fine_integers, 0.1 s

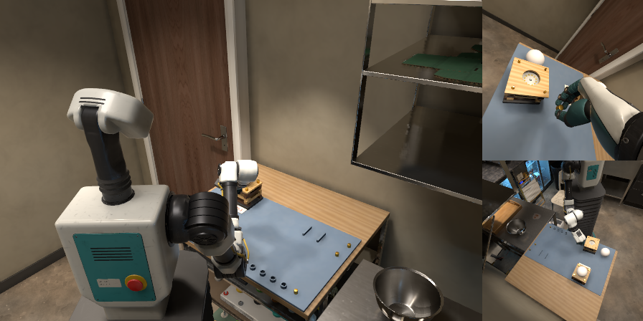R 509 -201 154, 0 -1 -100, 86 50 -1, 6, tips 15 35 124, 24 55 125, 6 56 125, -10 43 56, -22 42 51. Base. Camera -640 -304 983, 87 5 -48, 3 -100 -5
50924,-20110,15449,15670,27228,-139,570,1511,3485,12438,2399,5541,12510,560,5570,12481,-1009,4323,5556,-2214,4237,5077,0,0,0

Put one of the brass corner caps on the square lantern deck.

52001,-15752,15858,12484,28830,-139,0,1605,4309,12209,2304,5148,12367,551,5174,12310,-1022,4351,5546,-2177,4236,5070,-16,-2,-1
